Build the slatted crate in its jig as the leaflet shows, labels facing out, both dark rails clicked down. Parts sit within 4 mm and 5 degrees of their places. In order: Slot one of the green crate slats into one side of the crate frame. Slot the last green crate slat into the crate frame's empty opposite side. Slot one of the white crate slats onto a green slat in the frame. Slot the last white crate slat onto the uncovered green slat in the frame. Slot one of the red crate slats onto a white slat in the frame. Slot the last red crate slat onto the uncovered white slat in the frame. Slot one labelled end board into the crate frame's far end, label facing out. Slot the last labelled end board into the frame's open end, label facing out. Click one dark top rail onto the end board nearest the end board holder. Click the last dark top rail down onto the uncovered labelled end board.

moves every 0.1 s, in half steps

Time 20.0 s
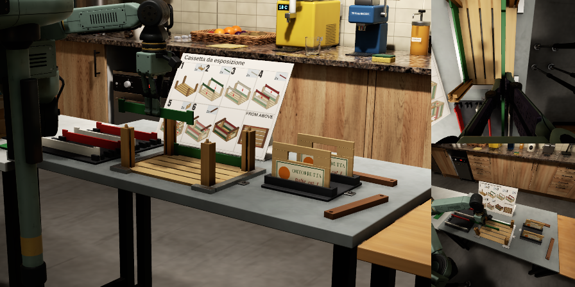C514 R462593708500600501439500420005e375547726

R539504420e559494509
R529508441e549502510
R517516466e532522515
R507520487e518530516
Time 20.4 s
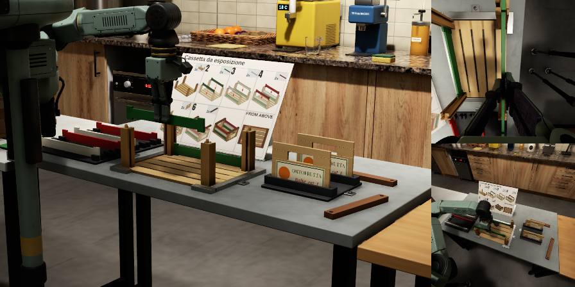C514 R469595695500600500439500420005e386548729

R502514496e507520509
Re500506503
hold
hold
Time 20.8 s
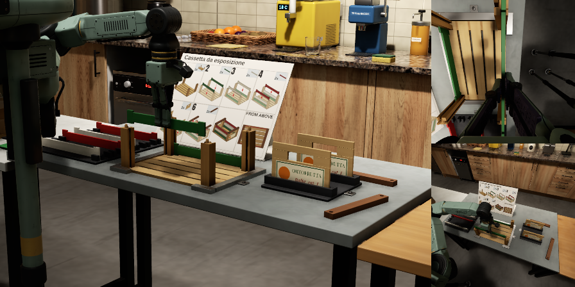C514 R469597694500600500439500420005e387551730

R500510500
R499520498500498500500
R499522498
R500520500
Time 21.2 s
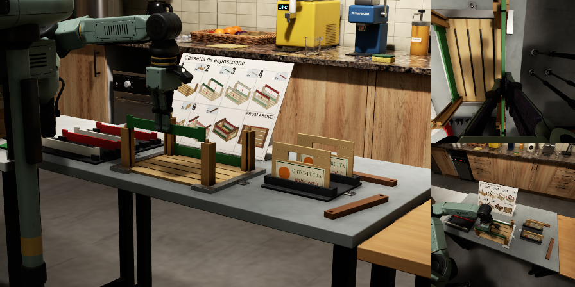C514 R469601694500600500440500420005e387552731

R501524502
R500530500
R498546501
R500562500
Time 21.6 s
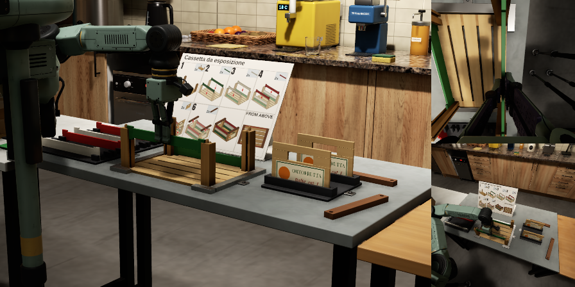C514 R469609694500600500440500420005e387555732

R500572500
R500572500
R499562498
R500548500
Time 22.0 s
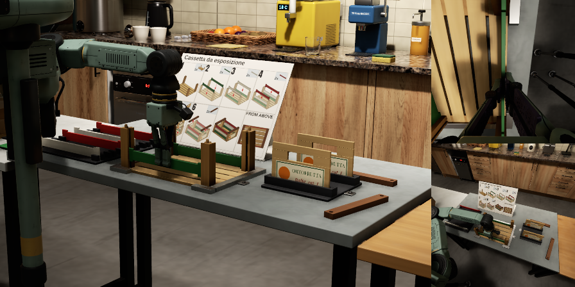C514 R469624694500600500440500420005e388561734

R500532500
R500520500
R500510500
hold
hold
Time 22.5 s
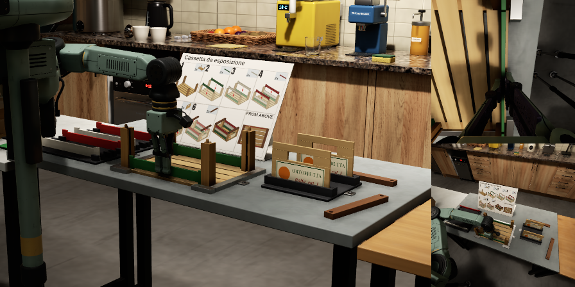C514 R469628694500600500440500420005e388564734

R500502500500500500510
hold
hold
hold
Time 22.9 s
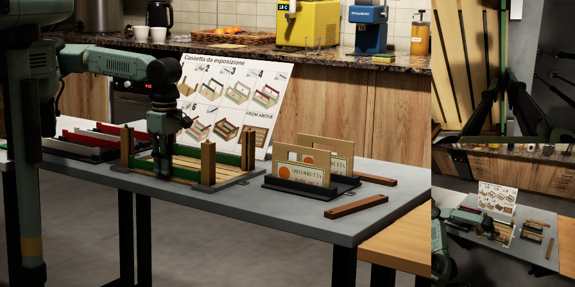C514 R469628694500600500440500420016e388564734

hold
hold
R500476500500500500510
R500448500
R500422500
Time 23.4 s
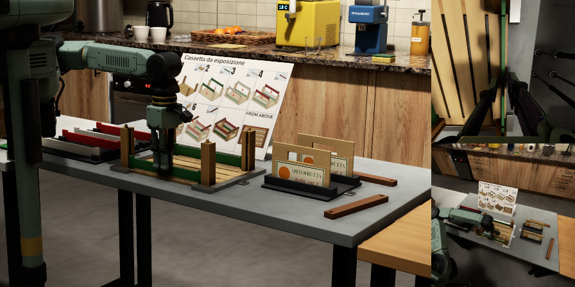C514 R469623694500600500440500420023e387561734

R498406501
R491398507
R477402519
R452426539
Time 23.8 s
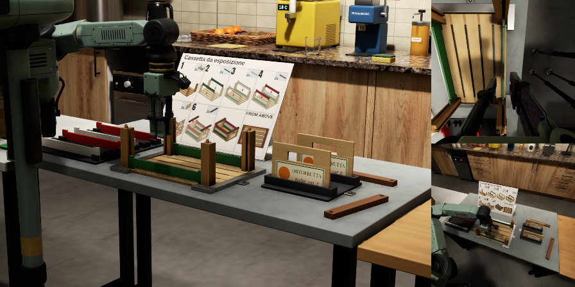C514 R466602696500600500440500420026e384553731

R430452556
R416478565
R411494568501500502500e398524474
R412502570e396508460
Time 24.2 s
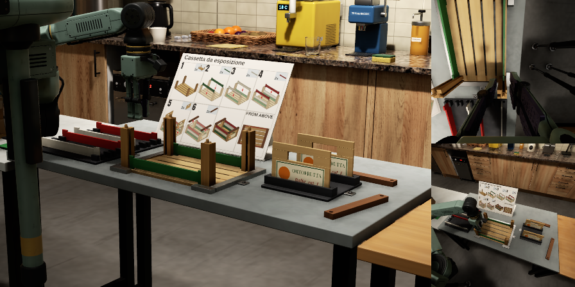C514 R450595709501600500440501420026e364557726

R412502570e400498449
R411502568e410498444
R411502568e419494440
R413500567e430494441
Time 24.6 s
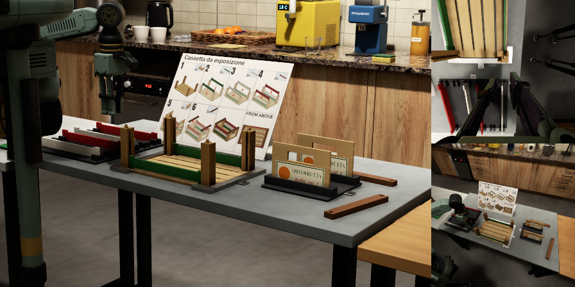C514 R430595724501600500440500420026e343557714

R414498569e442502449
R414500569e450494447
R411504571e456496451
R413508567e464508462
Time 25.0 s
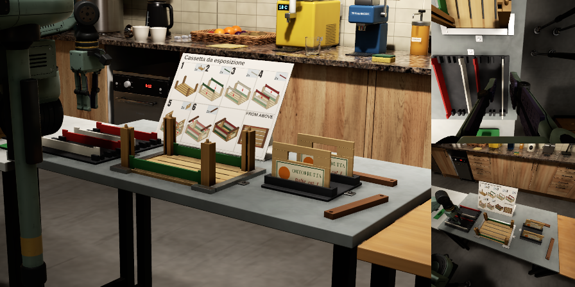C514 R411595740501600500440500420026e331557703

R419520565e470498462
R431548555e474508470
R448574541e478530485
R472588525
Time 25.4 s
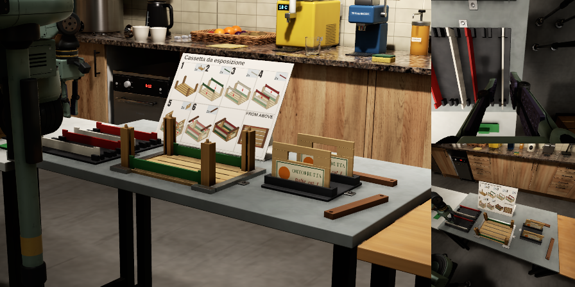C514 R395605751500600500440500420026e325560697

R489584509
R498562501
R500540500
R502520499
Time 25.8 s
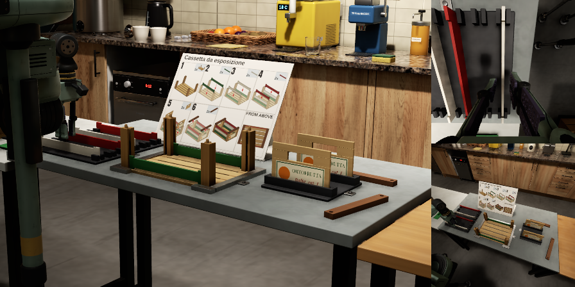C514 R394619753500600500440500420026e323567697

hold
hold
hold
R501518502
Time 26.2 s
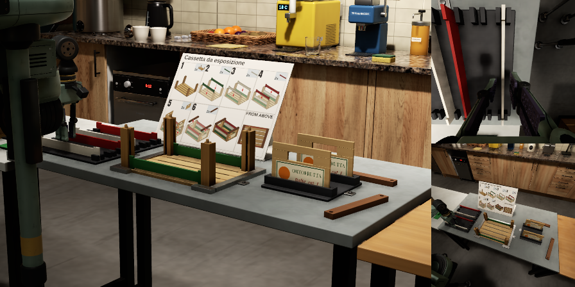C514 R394620753500600501440501420026e323567697

R501536502
R500538500
R500528500500502500500
R500516500
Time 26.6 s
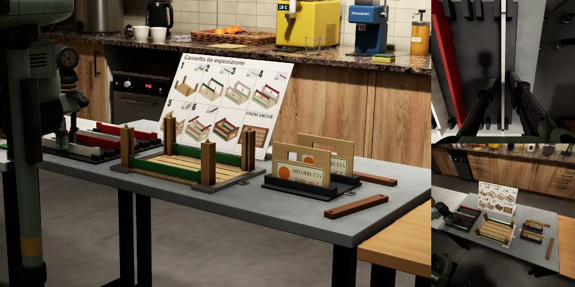C514 R394627753500600501440500420026e322571697

R500506500
hold
R500500500500500500474
hold
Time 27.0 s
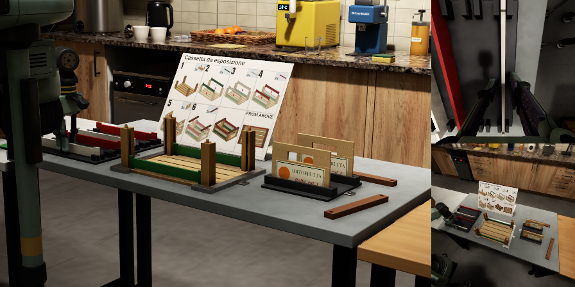C514 R394628753500600501439501421025e322571697

hold
hold
hold
hold
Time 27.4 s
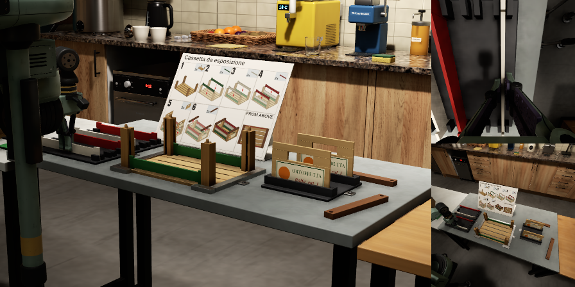C514 R394628753500600501439501421006e322571698

hold
hold
hold
hold
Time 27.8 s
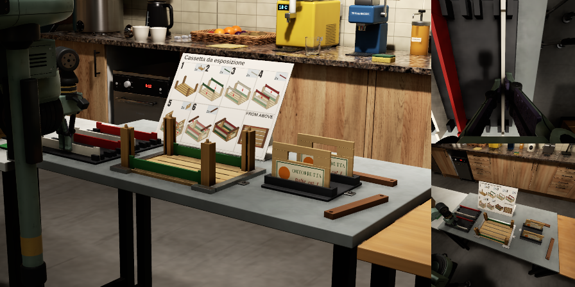C514 R394628753500600501439500421005e322571698

R500476500
R500450500
R502424499
R506408495
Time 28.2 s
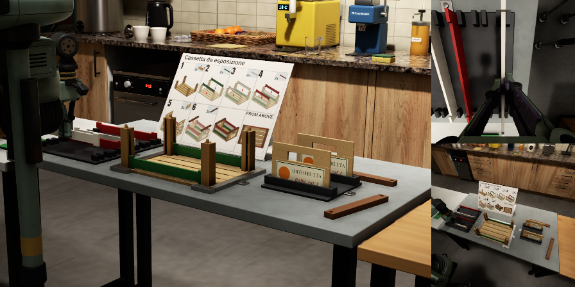C514 R394615753500600501439501421005e323567697

R517402486
R531406475
R553420460
R568440448
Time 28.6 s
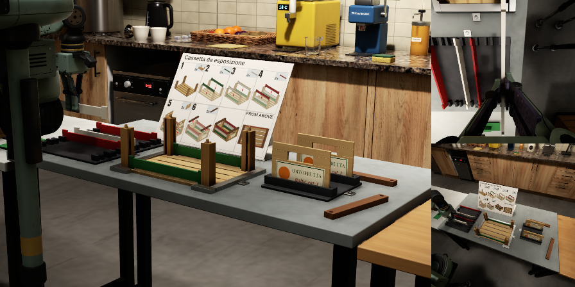C514 R403596746500600501439501421005e328556698

R578468440497500500500
R584484435
R586496431e540486537
R584500433e545498546
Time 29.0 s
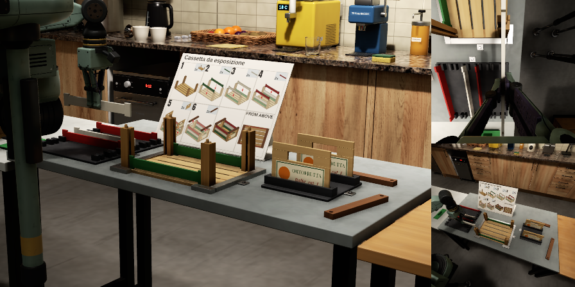C514 R421593731500600500439500421005e336549704

R587502433e553490544
R586502434e560480539
R586500434e568494550
R586500431e579500554
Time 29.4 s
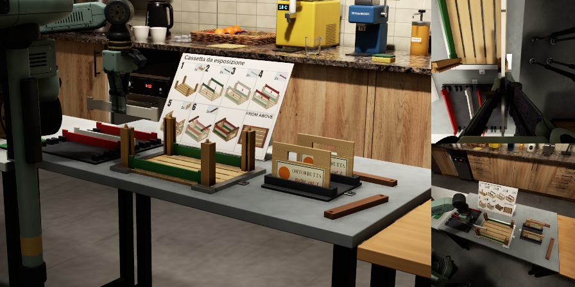C514 R440593717500600500439500421005e349547714

R586502434e589506554
R586500434e596500546
R586500434e605506545
R580500436e603500533
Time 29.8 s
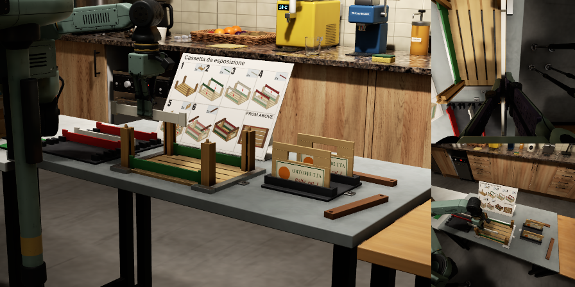C514 R457593704499600500439500421005e371547725

R567504446e589500521
R550508460e572516519
R531516478e545524518
R514520492e520516509
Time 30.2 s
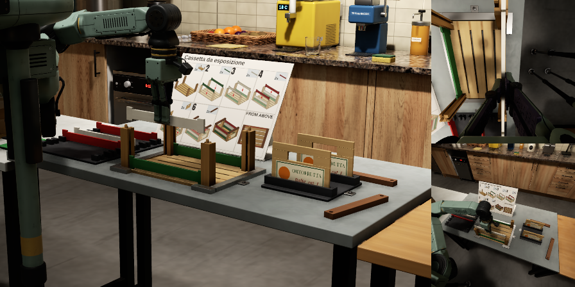C514 R469596694500600500439500421005e387549729

R503514498e502508503
Re500502500
hold
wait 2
R500510500503498500500
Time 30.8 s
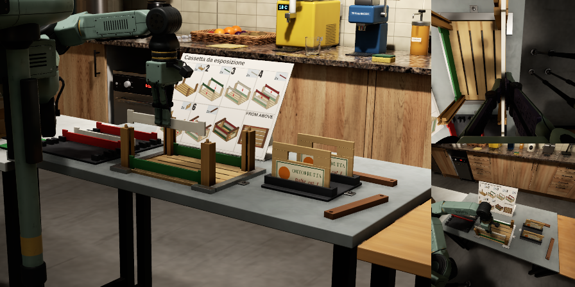C514 R469597694500600500439500421005e387550730

R499522498
R499524498
R498520501
R498522501
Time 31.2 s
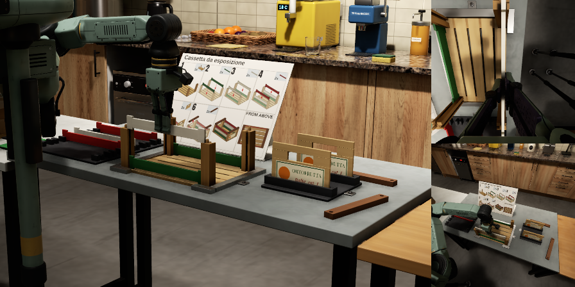C514 R469601694500600501440501420005e387551730

R500528500
R500546500
R500558500
R500558500
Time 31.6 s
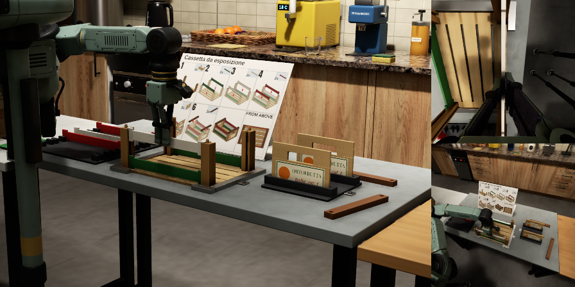C514 R469611694500600501440501420005e387555732

R500546500
R500532500
R500522500
R500510500
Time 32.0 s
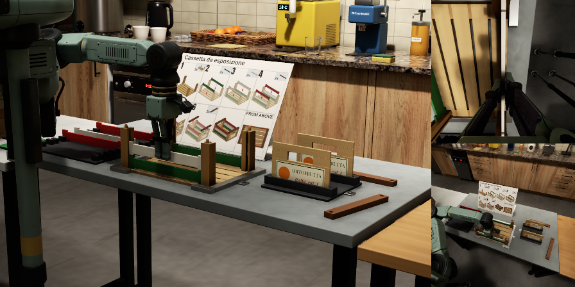C514 R469619694500600501440501420005e387558733

R500502500
hold
hold
R500502500500500500510
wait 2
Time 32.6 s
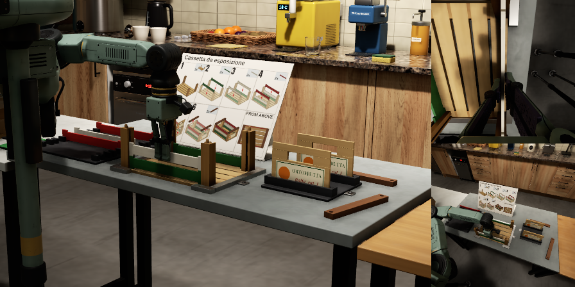C514 R469619694500600501440501420010e387558733

hold
hold
hold
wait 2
R500476500500500500510
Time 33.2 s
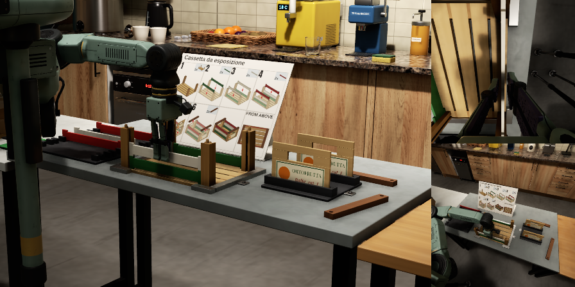C514 R469619694500600501440500420016e387558733

R500450500
R498424504
R493410513
R477418539
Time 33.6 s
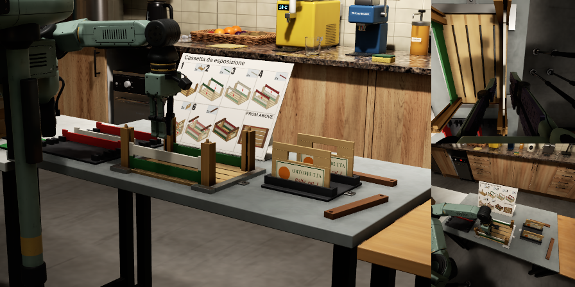C514 R468602696500600501440501420026e386552731

R461436564498500501500
R450464581
R444488590
R442500595
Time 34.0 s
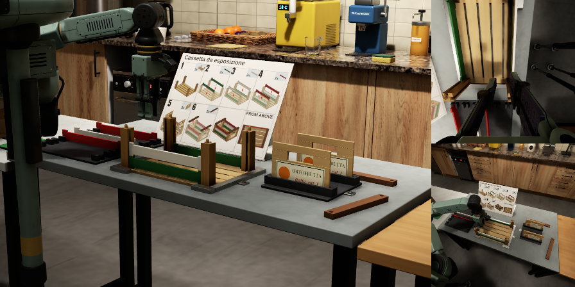C514 R457595714500600500440500420026e372555729

R442500597e430504476
R441500596e435496473
R442500595e448508480
R444502593e455502479
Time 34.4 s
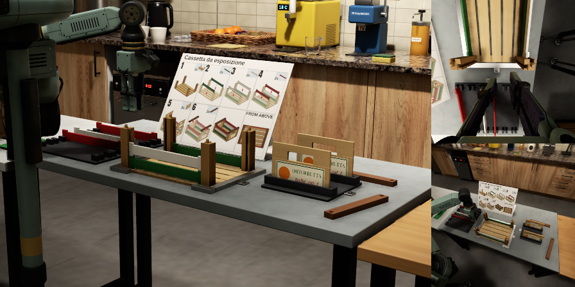C514 R444595735500600500440500420026e359557724

R442502597e463488476
R441500596e469494481
R442500595e480506491
R444500593
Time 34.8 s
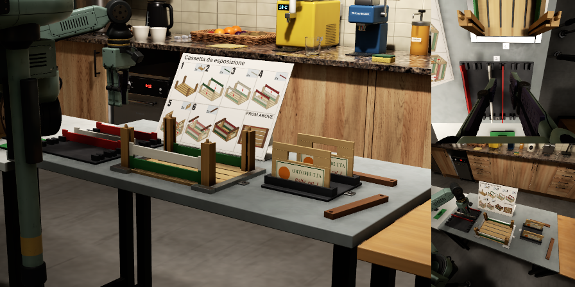C514 R431595756500600500440500420026e352557721

R444502593
R444510593e495500497
R447524591e499490496
R456550576e496510501
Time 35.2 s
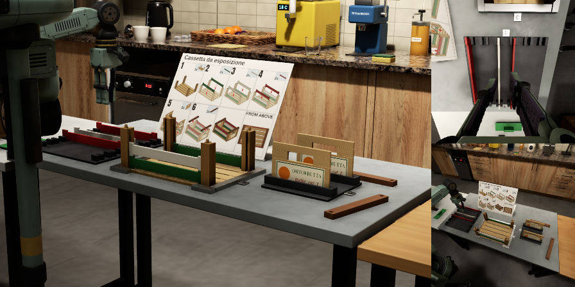C514 R419599776500600499440500420026e351557720

R467576555e492534506
R482590532
R494584515
R500560503
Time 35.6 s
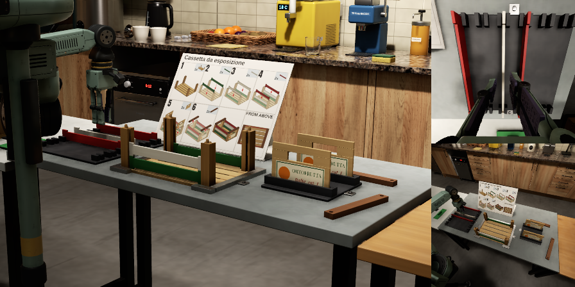C514 R416616782500600500440500420026e349565722

R502540499
R502520499
hold
hold
hold
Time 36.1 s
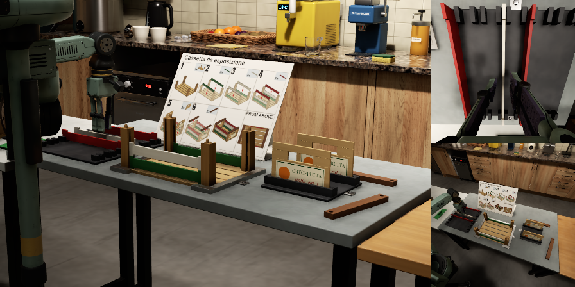C514 R416620782500600500440500420026e348568722

R502518499
R502536499500502500500
R500540500
R500530500
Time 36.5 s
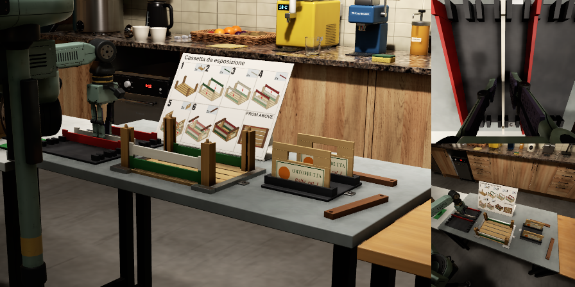C514 R416626781500600500439500421026e348571722

R500516500
hold
hold
R500498500499500498474
